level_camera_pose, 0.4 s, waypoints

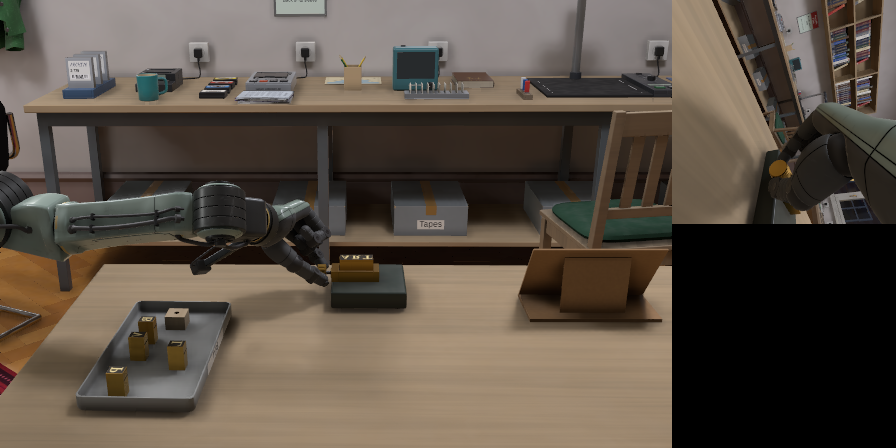R -30 504 1201, 62 76 18, 3 -26 96, 11, tips 19 35 148, 21 75 150, 8 54 75, -13 52 67. Base. Camera 550, 0 33 94, 100 1 0
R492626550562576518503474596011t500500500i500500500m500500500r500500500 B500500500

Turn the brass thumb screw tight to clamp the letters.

R492627550562566541503445584000t503517495i502484495
